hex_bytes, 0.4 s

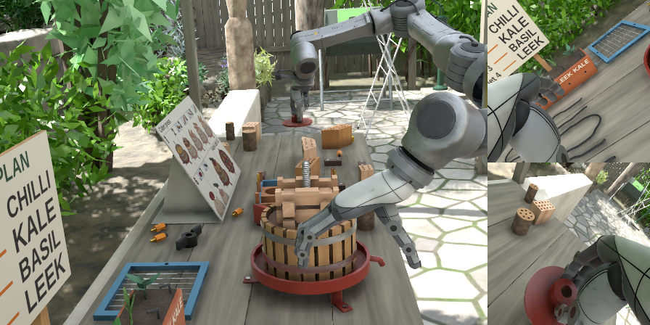R 150 446 1930, 0 100 1, -3 -1 100, 27, tips 15 30 134, 26 74 135, 6 71 135, -11 47 60. L 138 399 783, -3 100 1, 99 3 -13, 104, tips 7 27 126, 25 -129 125, 7 -129 125, -12 -129 121. Base. Camera 602, -2 29 96, 100 7 0

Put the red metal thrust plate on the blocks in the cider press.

89D2826D77FA815664E29800800800800800800800800800800800800800800800800800800000800800800800800800800800800800800800800800800
